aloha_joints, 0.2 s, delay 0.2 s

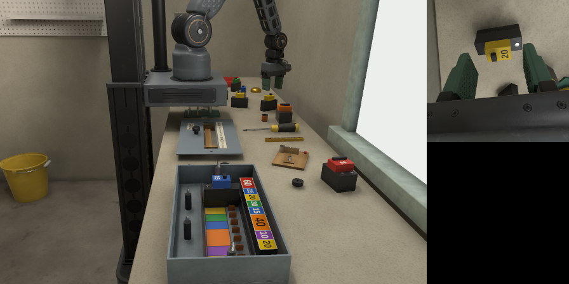R joints -24 33 121 0 26 87, 407 157 108, 0 0 -100, -89 -46 0, 58. Torso joints 577. Base. Camera 25 -1224 404, 9 93 -37, 100 -9 1
[-0.426, 0.579, 2.110, -0.002, 0.450, 1.522, 0.62, 0.577, 0.000, 0.000, 0.000]

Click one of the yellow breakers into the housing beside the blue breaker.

[-0.432, 0.668, 2.086, -0.004, 0.385, 1.546, 0.62, 0.577, 0.000, 0.000, 0.000]
